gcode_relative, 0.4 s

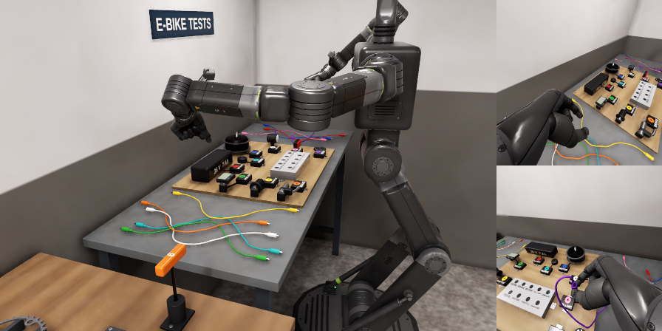R 238 -459 1092, 11 60 -79, 98 -18 0, 0, tips 16 36 124, 17 57 125, 7 45 63, -10 43 56, -22 41 51. L 494 320 1115, -37 -44 -82, -77 64 0, 10, tips 15 -29 125, 15 -64 126, 6 -44 74, -10 -40 66, -21 -39 60. Base. Camera 155 1321 1421, 19 -92 -35, -98 -20 -2

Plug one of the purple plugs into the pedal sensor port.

T1 G91 G1 X-30.9 Y39.7 Z-100.4 A-4.0 B0.7 C0.1 S0.0
T2 G91 G1 X-0.3 Y0.4 Z0.0 A0.0 B0.0 C0.0 S10.3
